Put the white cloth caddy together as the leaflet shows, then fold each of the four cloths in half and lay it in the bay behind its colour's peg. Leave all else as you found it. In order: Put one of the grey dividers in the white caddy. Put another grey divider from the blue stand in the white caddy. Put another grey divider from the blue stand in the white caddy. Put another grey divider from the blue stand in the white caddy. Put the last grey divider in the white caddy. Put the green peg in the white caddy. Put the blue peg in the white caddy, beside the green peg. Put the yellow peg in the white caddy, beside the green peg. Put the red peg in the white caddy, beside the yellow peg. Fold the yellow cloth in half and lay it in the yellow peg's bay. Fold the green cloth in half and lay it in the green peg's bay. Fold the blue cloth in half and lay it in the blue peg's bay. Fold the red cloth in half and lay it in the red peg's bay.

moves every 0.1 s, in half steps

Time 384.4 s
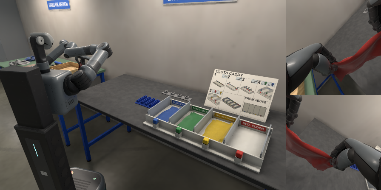C525 R377613638500600500581500558000t517542621i524556624m506552625r487550621e431564569 L349614675500600500419500442000t517461623i524447625m506448623r487452621e275610606

B500500481
B500500477
L504500499 B500500472
R502500499 B500500467
B500500463
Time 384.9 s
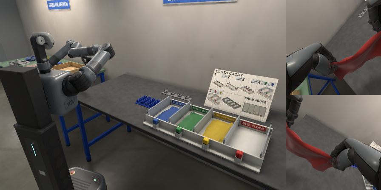C525 R390613634500600500587500550000t517542621i524556624m506552625r487550621e437564561 L366614674500600500414500449000t517461623i524447625m506448623r487452621e285610613

L502498499 B501500459
B501500454
R502500499 L502500499 B500500449
L502500499 B500500445
B500500442
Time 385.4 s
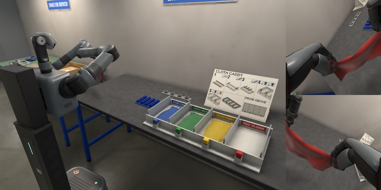C525 R414613624500600500594500533000t517542621i524556624m506552625r487550621e446564543 L397614667500600500406500466000t517461623i524447625m506448623r487452621e307610622

B500500438
B500500434
L502500499 B501500431
B501500428
Rt501513495 B500500425
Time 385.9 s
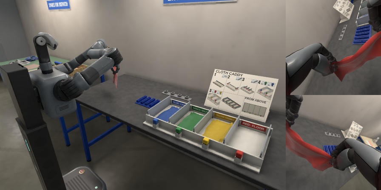C525 R442613603500600499600500509000t518542621i524556624m506552625r487550621e453564517 L437614649500600500400500491000t517461623i524447625m506448623r487452621e339610628

R500498497 B500500423
Rr500499500 B501500421
Ri499490497 B501500419
B500500416
R501500498 B500500416
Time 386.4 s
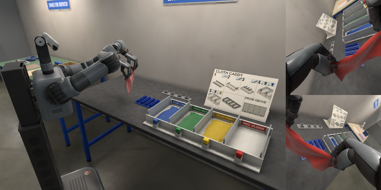C525 R468613569500600499598500478000t518542622i524556624m506552625r487549621e453564484 L477614615500600500402500521000t517461623i524447625m506448623r487452621e377610625

Ri499490496m500494497 B501500415
Rt501514495 B501500414
B500500414
Rr500499500 B500500414
Rm500493497 B501500414
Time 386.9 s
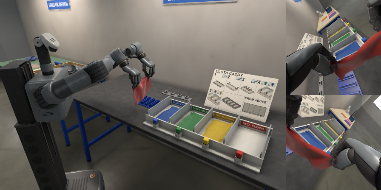C525 R483613527500600500585500448000t518543622i524556624m506552625r487549621e441564451 L507614567500600500414500551000t517461623i524447625m506448623r487452621e415610609

Ri499489496 B501500414
Rt501514494 B500500416
B500500418
Rt501515494 B501500419
B501500421
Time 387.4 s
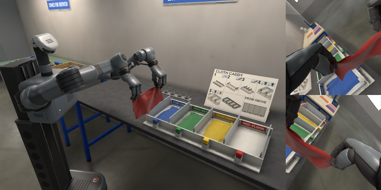C525 R484613482500600500565500424000t518542622i524556625m506552625r487548621e420564424 L519614513500600500435500576000t517461623i524447625m506449623r487452621e445610582

B500500423
B500500426
B500500429
B501500432
B501500435
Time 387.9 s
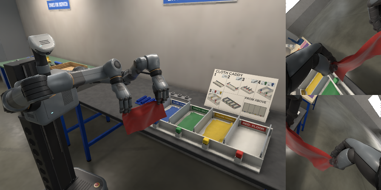C525 R473613445500600500541500409000t518543622i524556625m506552625r487548621e396564406 L515614465500600500458500591000t517461623i524447625m506449623r487452621e463610552

R501500502 B500500438
B500500443
B500500447
L500498503 B500500451
B501500456
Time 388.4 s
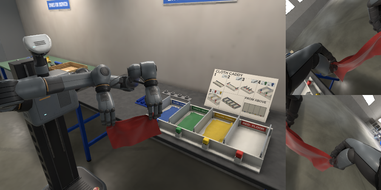C525 R458613419500600500521500402000t518543622i524556625m506552625r487548621e374564398 L503614430500600500479500598000t517461623i524447625m506449623r487452621e471610526

R501500502 B501500461
L501500501 B500500465
B500500469
B500500474
B500500480
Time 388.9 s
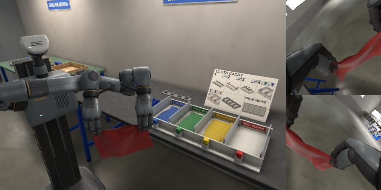C525 R446613406500600500508500400000t518543622i524556625m506551625r487548621e360565395 L493614410500600500492500600000t517461623i524447625m506449623r487452621e473610509

R501500501 L501500501 B500500485
L502500504 B500500490
B500500495
B502500500
L500500500 B507500506
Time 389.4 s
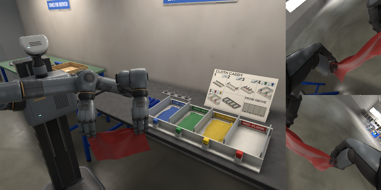C525 R443613402500600500504500400000t518543622i524556625m506551625r487548621e357565395 L490614406500600500495500600000t517461623i524447625m506449623r487452621e473610505

B513500512
R504502498 B520500519
R504502498500500500500 B527501524
R506502500 B533501529
L504502501 B538501532
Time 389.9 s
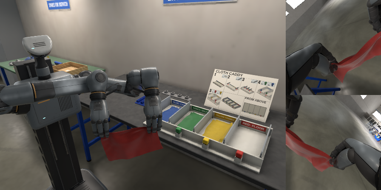C525 R459612401500600500512500401000t518543622i524556625m506551625r487548621e374565387 L505614408500600500488500599000t517461623i524447625m506449623r487452621e481610506

B544501536
B549502541
B553502546
B557503548
B560503550
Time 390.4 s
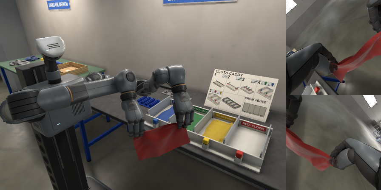C525 R494613401500600500528500404000t518543622i524556625m506551625r487548621e412565373 L538614415500600500472500596000t517461623i524447625m506449623r487452621e498610508

R501500502 L501500502 B563503552
B565503553
B566504556
L501500502 B567504557
B566504555
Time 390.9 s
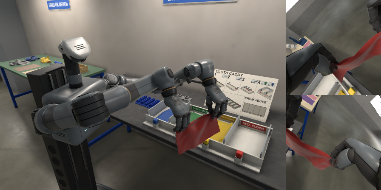C525 R539613410500600500548500412000t518543622i524556625m506552625r487548621e464565366 L579614433500600500452500588000t517461622i524447625m506449623r487452621e520610516

B566504553
B565504553
B562503550
B560503548
B557503547
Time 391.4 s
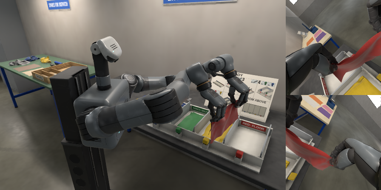C525 R579613427500600500565500424000t517543622i524556625m506552625r487548621e515565368 L614614458500600500435500576000t517461622i524447625m506448623r487452621e540610526

B553503545
Ri499489496 B548502540
B543502535
B538502531
B532501526
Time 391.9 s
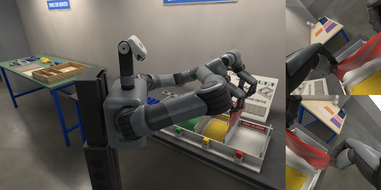C525 R607613445500600500576500435000t517543622i524555625m506551625r487548621e553565377 L636614481500600500424500565000t517461622i524447625m506448623r487452621e552610537

L496498498 B526501520
R496498498 B520501515
R496498496 L496496496 B513501511
B506501505
hold
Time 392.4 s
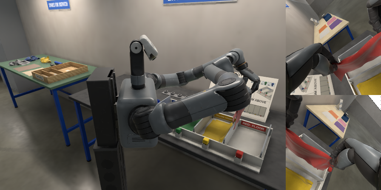C525 R616613452500600500579500438000t517543622i524555625m506551625r487548621e566565381 L644614489500600500421500561000t517461622i524447625m506448623r487452621e557610541

hold
hold
hold
hold
hold
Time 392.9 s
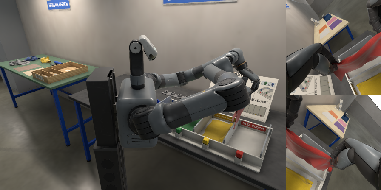C525 R616613452500600500579500439000t517543622i524555625m506551625r487548621e566565381 L643614489500600500421500561000t517461622i524447625m506448623r487452621e557610541

hold
hold
L500500500
L500500500 B500500500
hold
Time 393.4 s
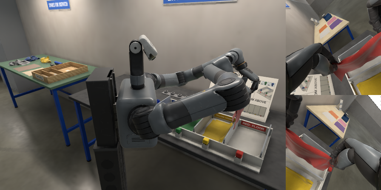C525 R616613452500600500579500439000t517543622i524555625m506551625r487548621e566565382 L643614490500600500421500561000t517461622i524447625m506448623r487452621e557610541

hold
hold
hold
hold
hold
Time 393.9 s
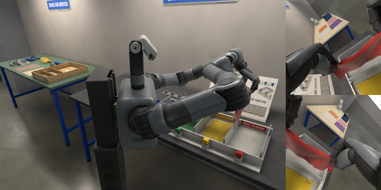C525 R616613452500600500579500439000t517543622i524555625m506551625r487548621e566565382 L643614490500600500421500561000t517461622i524447625m506448623r487452621e557610541

hold
hold
R500504496 L500504496
R500510492 L502510492
R500518488 L502518488500502500500
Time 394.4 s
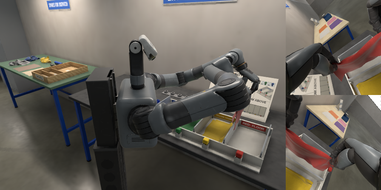C525 R616614451500600500579500439000t517543622i524555625m506551625r487548621e566565381 L643615489500600500421500561000t517461622i524447625m506448623r487452621e557611541

R502522486500502500500 L504522486
R502524484 L504524482
R502524482500502500500 L504524482500502500500
R502524482 L504526482
R500526484 L504526484
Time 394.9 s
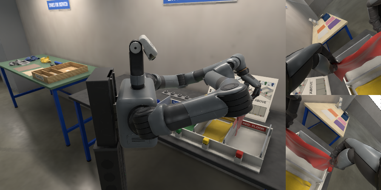C525 R617620447500600500578500437000t517543622i524555625m506551625r487548621e566568377 L645622484500600500422500562000t517461622i524447625m506448623r487452621e557614539

R498528488500502500500 L502528486500502500500
R498526490 L500528490
R498526494 L498528494
R496528496 L496530496
R494530500502502500500 L496530500
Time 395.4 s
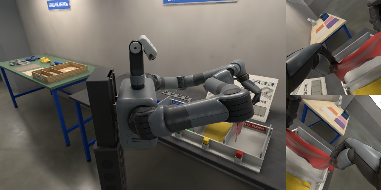C525 R616628445500600500577500437000t517543622i524555625m506551625r487548621e567571375 L645630482500600500422500563000t517461622i524447625m506448623r487452621e556618539

R492530504e502504502 L494528504
R492528506500500500500e502502506 L490528508
R490524508e504508506 L488526510
R486522510500498500500 L486520512
R486518510 L486516510
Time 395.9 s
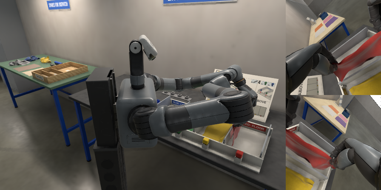C525 R614636446500600500577500437000t517543622i524555625m506551625r487548621e568573376 L642637484500600500422500563000t517461622i524447625m506448623r487452621e552622542

R488514508500498500500 L488512510500498500500
R492510506 L490508508
R496504504
hold
L500500500
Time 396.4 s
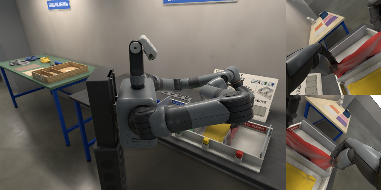C525 R612638448500600500578500437000t517543622i524555625m506551625r487548621e569574377 L640639486500600500422500562000t517461622i524447625m506448623r487452621e550623544

hold
hold
hold
hold
hold
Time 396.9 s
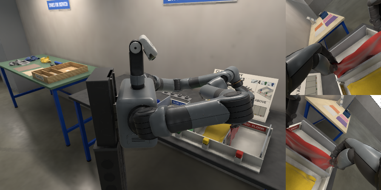C525 R612638448500600500578500437000t517543622i524555625m506551625r487548621e569574377 L640639486500600500422500563000t517461622i524447625m506448623r487452621e550623544

hold
R500502500500498500500 L498502502500498500500
R500506500500496500500 L496504502500496500500
R500508498500496502500 L496506502500496500500
R502508496500496502500 L498508502500496500500
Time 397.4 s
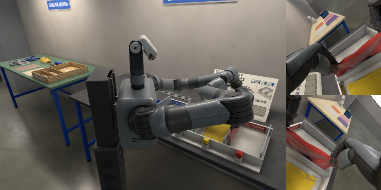C525 R612639448500600500579500439000t517543622i524555625m506551625r487548621e569575377 L639640486500600500421500561000t517461622i524447625m506448623r487452621e549624544

R504508496500494500500 L498508502500494500500
R506508496 L500506500500494500500
R506508494500496500500 L500506500500496500500
R506508494500494500500 L500508498500496500500
R506508494500494500500 L500510498500494500500
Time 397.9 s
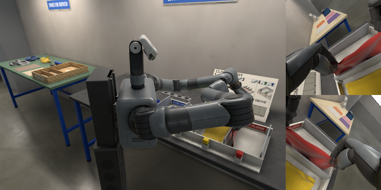C525 R614641446499600500582500443000t517543622i524555625m506551625r487548621e569576375 L639642486500600500418500557000t517461622i524447625m506448623r487452621e549625545

R506510494500494500500 L500510498500494500500
R506510496 L498512500500496500500
R506512496502496500500 L498512500500496500500
R506512496502496500500 L500512500500496500500
R504512496500496500500 L500512498500496500500
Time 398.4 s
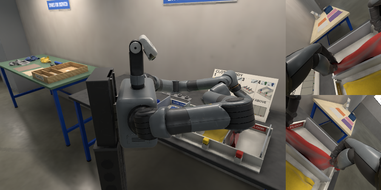C525 R615644445499600500585501447000t517543622i524555625m506551625r487548621e569578373 L639646486500600500415500553000t517461622i524447625m506448623r487452621e548627545

R504514498 L500514498
R502514498 L500514500
R500514498 L500514500
R500514500 L500514500
R500512500 L500512498
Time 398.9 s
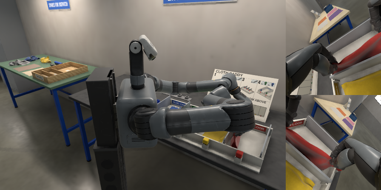C525 R616648445499600500585501448000t517543622i524555625m506551625r487548621e569580373 L639650486500600500415500552000t517461622i524447625m506448623r487452621e547629545

R500510500 L500510498
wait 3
L500500500
hold
hold
L502500500
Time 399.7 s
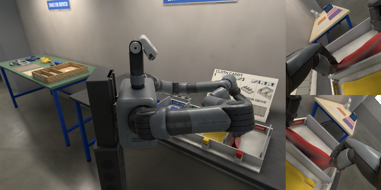C525 R616650445499600500585501448000t517543622i524555625m506551625r487548621e569580373 L639651486500600500415500552000t517461622i524447625m506448623r487452621e547629544

R500502498500502500500 L502500498500502500500
R500502498500504498500 L504502496500504500500
R498504500500506498500 L508502494500506500500
R498504500500506500500 L508504494500506500500
R500504500500506500500 L508504494500506498500
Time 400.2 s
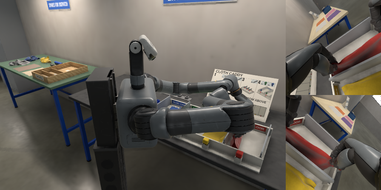C525 R616650445500600500583500444000t517543622i524555625m506551625r487548621e570581374 L641652485500600500417500556000t517461622i524447625m506448623r487452621e548629543

R500504500500506500500 L508504492500506498500
R500504498500506500500 L508504492500506500500
R500502498500506500500 L510504494500506500500
R500504498500508500500e500494506 L510502494502508500500
R500504498500508500500 L508504492500508500500
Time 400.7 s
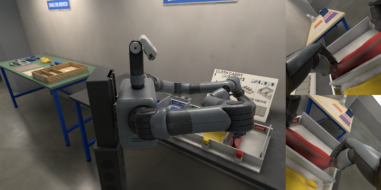C525 R616652444500600500579500439000t517543622i524555625m506551625r487548621e570581375 L644653483500600500421500561000t517461622i524447625m506448623r487452621e550628541

R502502500500506500500 L508504492500506500500
R502502500500506500500 L510504492500506500500
R500504498500506500500 L510504490500506500500
R502506498500506500500 L510506490500506500500
R504506496500506498500 L512504490500506498500
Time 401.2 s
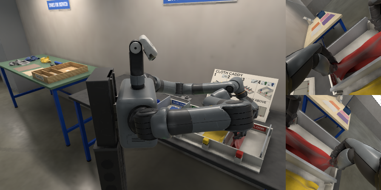C525 R617653444500600500575500434000t517543622i524555625m506551625r487548621e570582377 L646654480500600500425500566000t517461622i524447625m506448623r487452621e553628538

R506508496498506498500 L512506490500506498500
R506510494 L510508492
R508512494 L510512492498502498500
R510512492498500498500 L510512492
R508514492498500496500 L510514492498500498500
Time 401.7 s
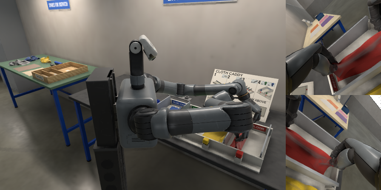C525 R619656442501600499574498432000t517543622i524555625m506551625r487548621e571583377 L650657478501600499427501568000t517461622i524447625m506448623r487452621e555628535

R508514492498500496500 L510514492496498496500
R510512492496500496500 L508514492496498496500
R510512492496500496500 L508514492496500496500
R508514492496498496500 L508514492496500496500
R508514492496498496500 L508514492496498496500
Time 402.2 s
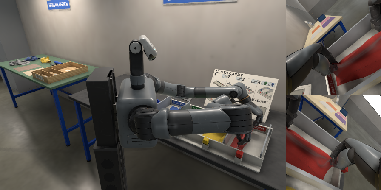C525 R622659440505600496574493433000t517543622i524555625m506551625r487548621e571585377 L652661476505600496427506568000t517461622i524447625m506448623r487452621e555631533

R510512492496500496500 L508514492496498496500
R510514492496500496500 L510514494496500494500
R508514492496500496500 L510514494496500494500
R508514492496498494500 L508514492496500496500
R508514492496498494500 L508514492496498496500
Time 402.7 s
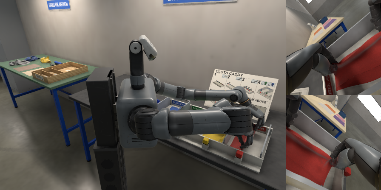C525 R624663437509599492574487434000t517543622i524555625m506551625r487548621e572587378 L655665473509599492427512567000t517461622i524447625m506448623r487452621e554633531

R508514492496500494500 L508514494496498494500
R508514494496500496500 L506514494496500494500
R510514494496498496500 L506514494496500496500
R508514492498498494500 L508514492496498496500
R508512492498498494500 L508514494496498494500
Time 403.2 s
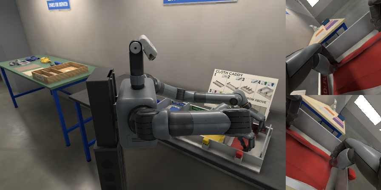C525 R627667435514598488574482435000t517542622i524555625m506551625r487548621e572590379 L657669472514598489426518565000t517461622i524447625m506448623r487452621e553636530

R506510494 L504510496496498496500
R504508496496500498500 L502508496
R502504498e500494506 L502504498498500498500
hold
hold
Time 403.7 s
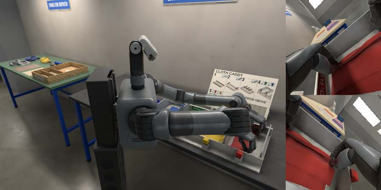C525 R628669434516598486574479436000t517542622i524555625m506551625r487548621e572590380 L658671471516598486426521564000t517461622i524447625m506448623r487452621e553637529

hold
R498496502502500500500 L498496500
R496494504502500502500 L496492502502500502500
R494490506502500504500 L494490506504500504500
R492486508504500504500 L492488506504502506500
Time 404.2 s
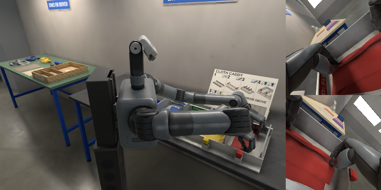C525 R627668435514598487574481436000t517542622i524555625m506551625r487548621e572589380 L658669471515598488426519565000t517461622i524447625m506448623r487452621e553637530

R490484508504502504500 L492486506504502506500
R490484508504502506500 L490484508504500504500
R490484508504502506500 L490484508504500504500
R490484508504502504500 L490486506504502506500
R488486508504502504500 L492486506504502506500
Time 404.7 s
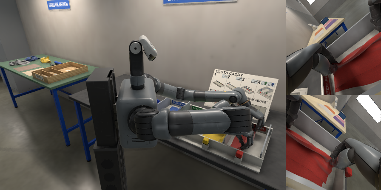C525 R625664438510599491574487434000t517542622i524555625m506551625r487548621e572587379 L655665473510599491426513566000t517461622i524447625m506448623r487452621e554634531

R488486508504500504500 L492486508504502504500e502484510
R490486508504500504500 L490486508504502504500
R490484510504502504500 L490484508504502504500
R490484510502502504500 L490486508504502504500
R488486508502502504500 L490486508504502504500
